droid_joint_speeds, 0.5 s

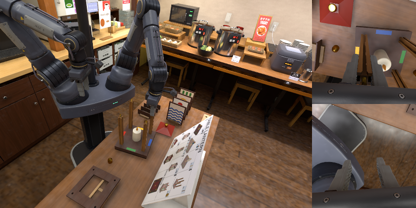R joints -17 -5 20 129 -15 68 -5, 241 -121 312, 0 1 -100, 76 -66 0, 42. L joints -28 30 -21 110 -14 46 56, 421 155 197, 0 0 -100, 60 -80 0, 18. Torso joints 585. Base. Camera 928 -292 772, -59 53 -61, 60 79 11

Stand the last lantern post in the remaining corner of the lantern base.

[0.00, 0.00, 0.00, 0.00, 0.00, 0.00, 0.00, 0.62, 0.03, 0.07, 0.00, 0.02, 0.01, -0.09, -0.01, 1.00, -0.001, 0.000, 0.000, 0.000]
